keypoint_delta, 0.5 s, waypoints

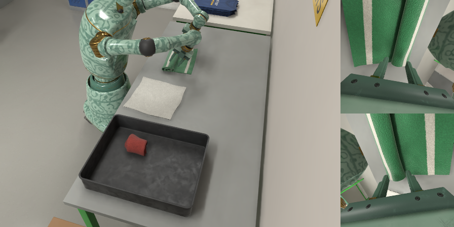R 38 1002 1392, -48 87 11, 84 49 -23, 46. L 98 999 1606, -47 87 13, -85 -49 21, 47. Base. Camera 1063, 1 72 69, 100 -1 0

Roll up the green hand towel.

R400467528600563476626499471 L400469526596561472621498466 B500500500
